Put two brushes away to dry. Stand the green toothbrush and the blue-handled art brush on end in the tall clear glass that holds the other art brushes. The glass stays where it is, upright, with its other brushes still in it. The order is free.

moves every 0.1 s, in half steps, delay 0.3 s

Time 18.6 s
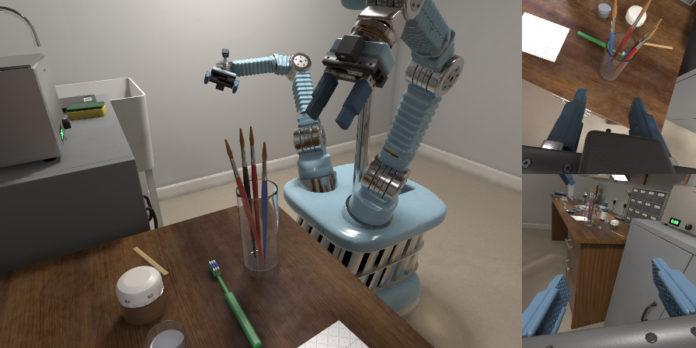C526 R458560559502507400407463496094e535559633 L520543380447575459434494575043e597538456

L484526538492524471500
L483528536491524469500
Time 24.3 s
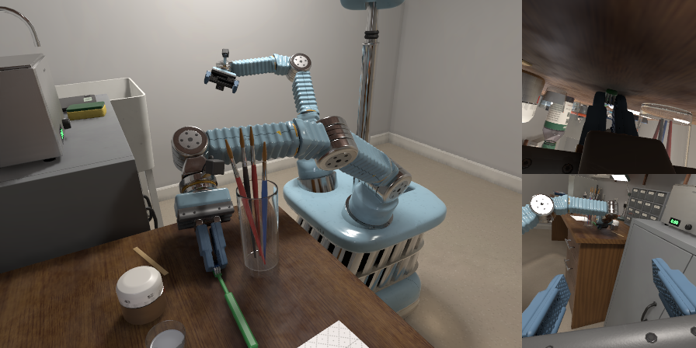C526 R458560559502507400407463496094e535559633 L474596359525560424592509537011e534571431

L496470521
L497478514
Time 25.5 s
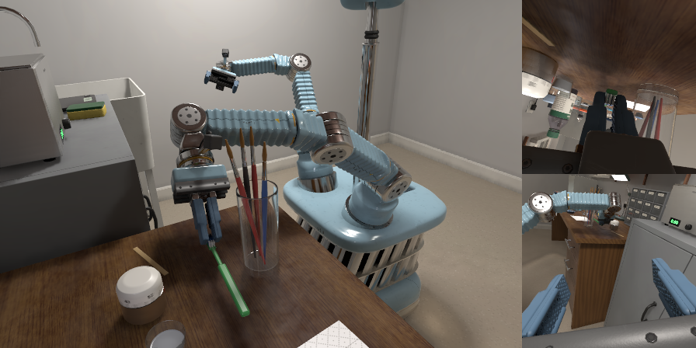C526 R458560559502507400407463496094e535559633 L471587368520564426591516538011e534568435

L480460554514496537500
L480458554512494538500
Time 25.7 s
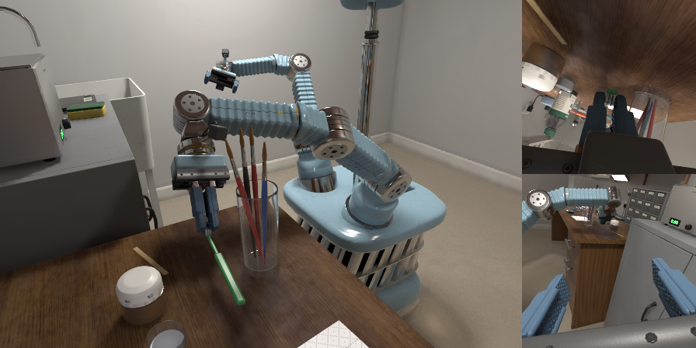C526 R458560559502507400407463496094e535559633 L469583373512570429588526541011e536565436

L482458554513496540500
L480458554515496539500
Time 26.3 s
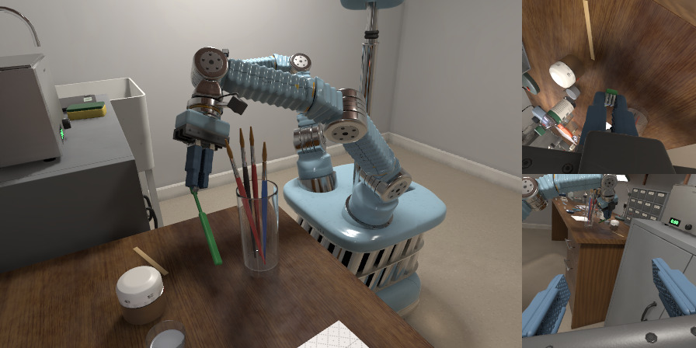C526 R458560559502507400407463496094e535559633 L462571390485579440569551550011e544556439

L523472527518486531500e556478489
L537476519520482531500e567476493
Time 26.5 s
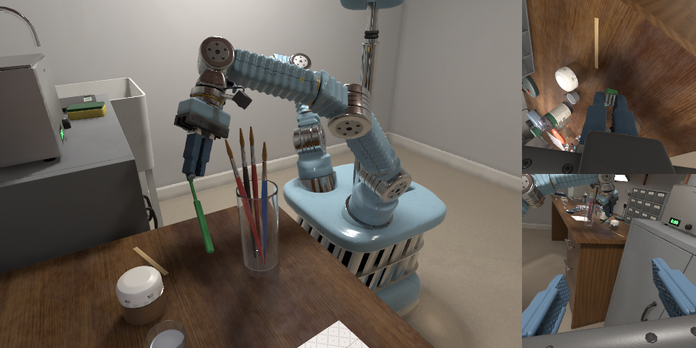C526 R458560559502507400407463496094e535559633 L461566396474579445559559556011e548554440

L541478515522482530500
L543480514522482530500
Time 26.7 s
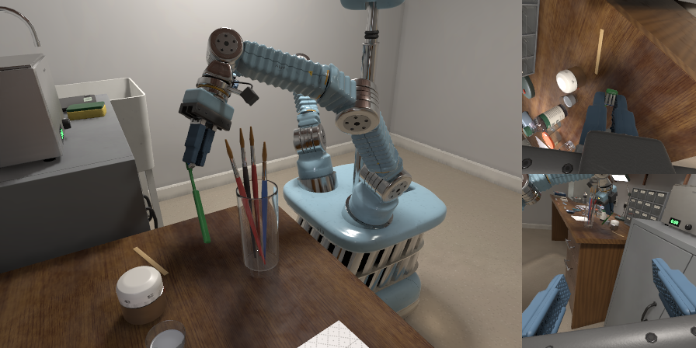C526 R458560559502507400407463496094e535559633 L462565399469579447552561560011e554552438

L545478513522482530500
L545478513521482528500
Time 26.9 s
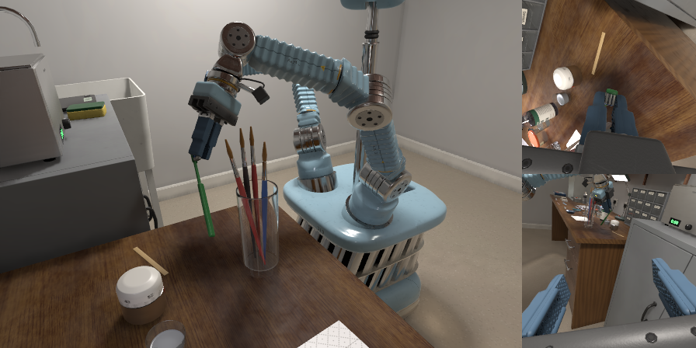C526 R458560559502507400407463496094e535559633 L466562400464579451541561568011e561549438

L544476511521480528500
L548472505521480528500
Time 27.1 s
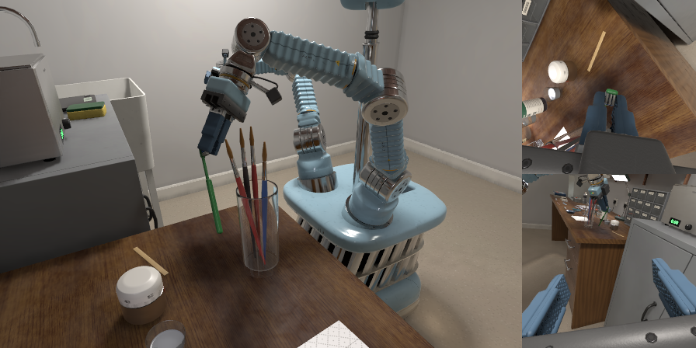C526 R458560559502507400407463496094e535559633 L470561402458578454529560575011e569546439

L557464495522480530500
L564454481519482529500
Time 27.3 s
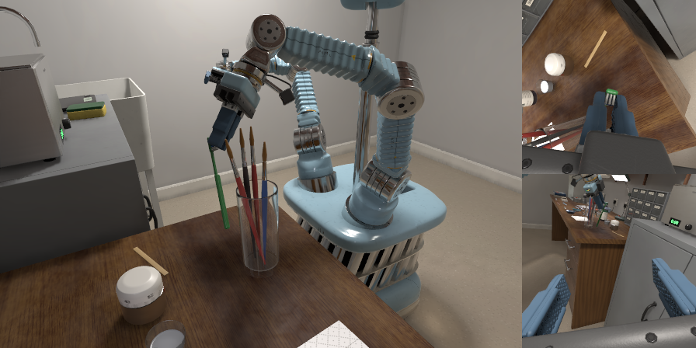C526 R458560559502507400407463496094e535559633 L474559403453577457518556581011e576543442

L572444469517480530500
L576440460517478530500
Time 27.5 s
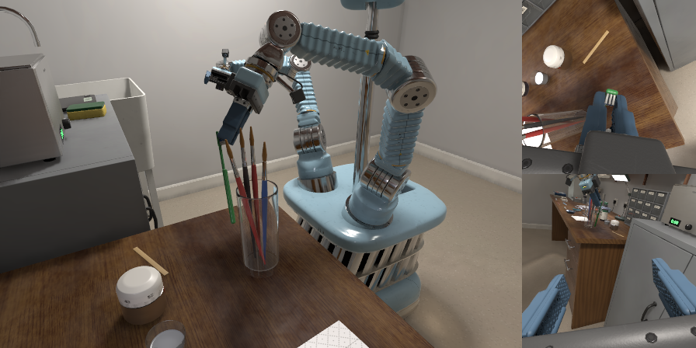C526 R458560559502507400407463496094e535559633 L479556403449575459507551586011e583541446

L581434456517478530500
L582434453517478530500
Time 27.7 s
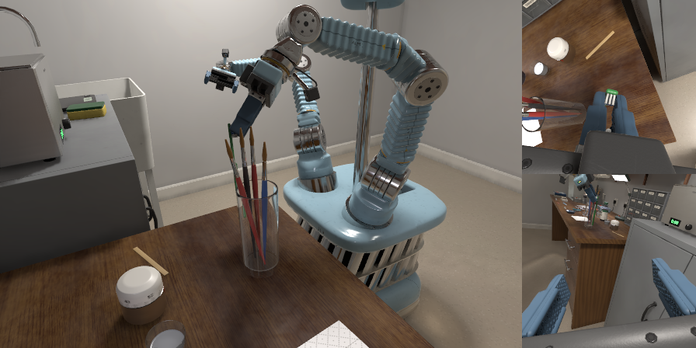C526 R458560559502507400407463496094e535559633 L486551401443572460496545589011e589539452

L580434454517478530500
L582434453517478530500
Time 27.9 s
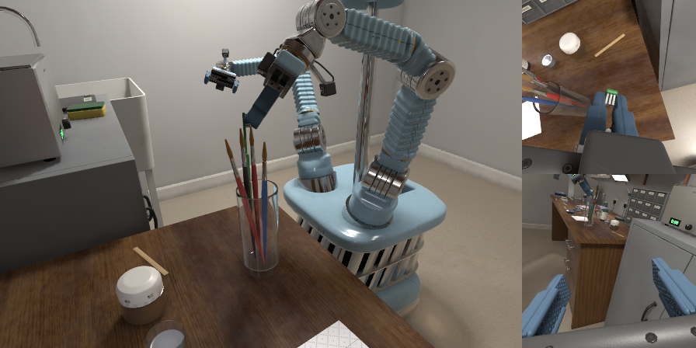C526 R458560559502507400407463496094e535559633 L493545397439569460484538591011e594537457

L580434454516480528500
L577438456514480527500
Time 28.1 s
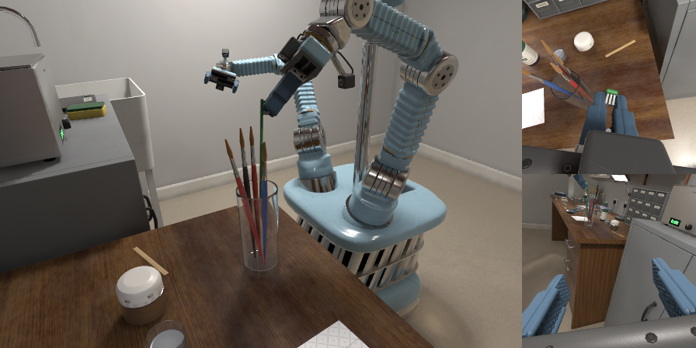C526 R458560559502507400407463496094e535559633 L502538392435564460473530591011e596537460

L568446460513482525500
L551458471510486518500
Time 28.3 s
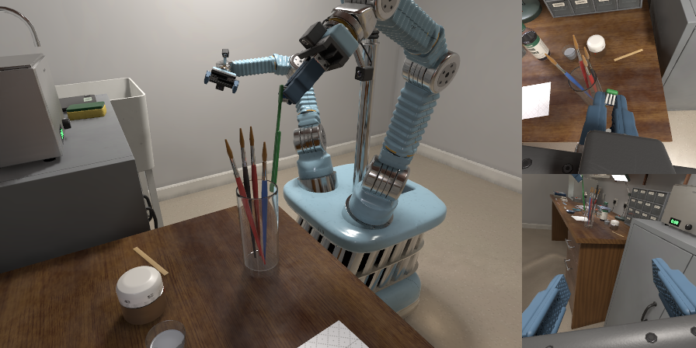C526 R458560559502507400407463496094e535559633 L510532387432560458464521591011e598537461

L533472481507490512500
L516486491
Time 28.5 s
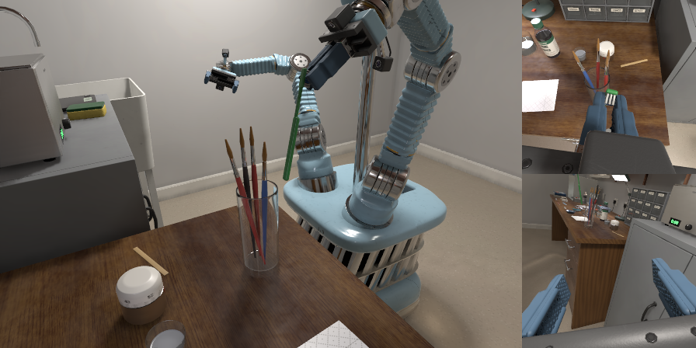C526 R458560559502507400407463496094e535559633 L517526383429556457456513589011e599537462

hold
hold
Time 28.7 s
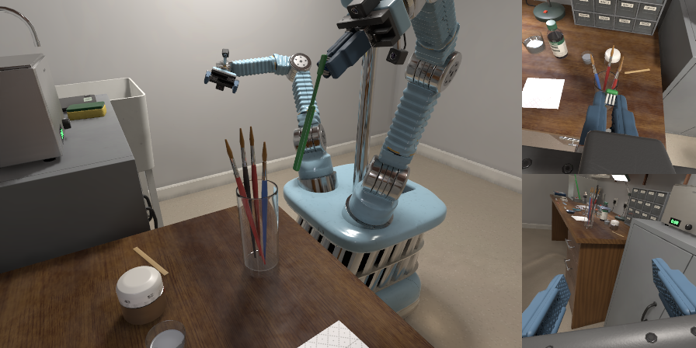C526 R458560559502507400407463496094e535559633 L522522380428553456452507587011e599537461

hold
hold
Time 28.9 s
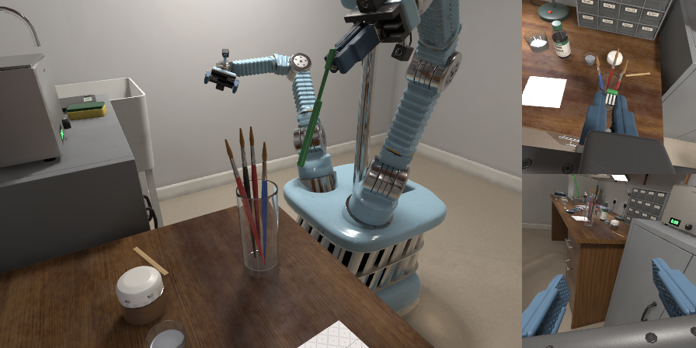C526 R458560559502507400407463496094e535559633 L523521379428553455450506587011e599537461

L493498494
L484498487
L466500478
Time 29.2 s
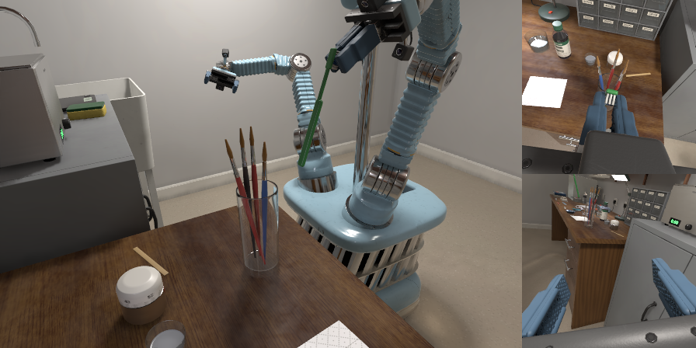C526 R458560559502507400407463496094e535559633 L523521379428553455450506587011e599537461

L455502472
L452508469
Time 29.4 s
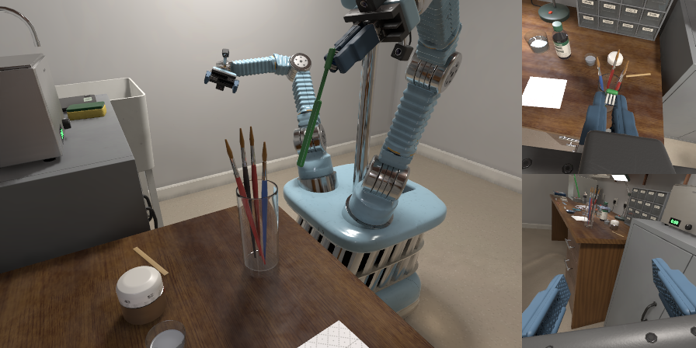C526 R458560559502507400407463496094e535559633 L520521378428553455450506587011e598537459

L455514472
L464522477502500499500
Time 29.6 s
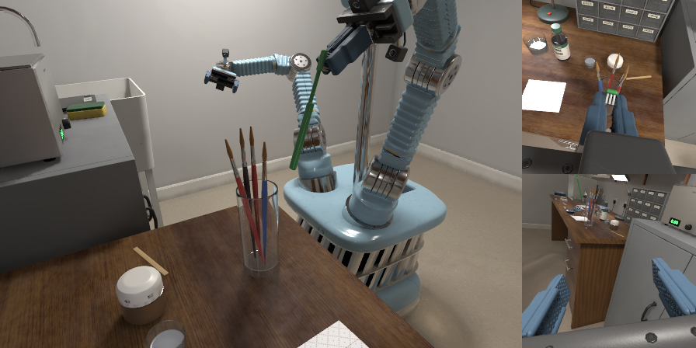C526 R458560559502507400407463496094e535559633 L516522375428553455450506587011e595538454

L472530481503500497500
L478538485504500494500
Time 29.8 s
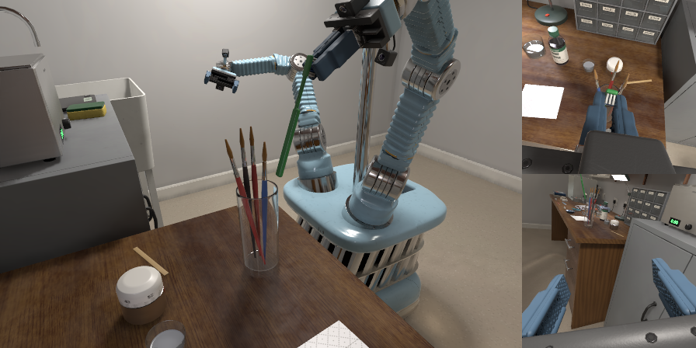C526 R458560559502507400407463496094e535559633 L512523372428553455450506587011e592539450

L479542487505500491500
L476550484506500489500
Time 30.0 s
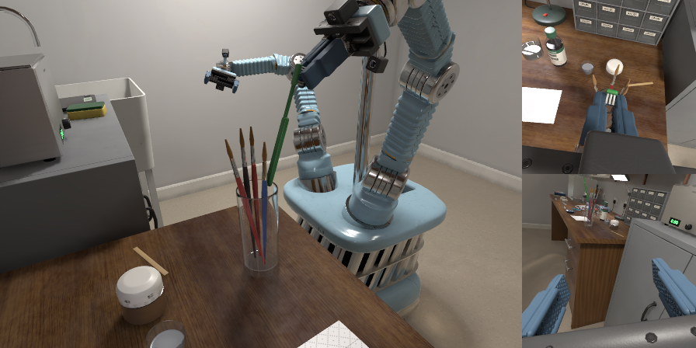C526 R458560559502507400407463496094e535559633 L508527370429554456450505587011e590540448

L475554483508500488500
L478556485509500485500
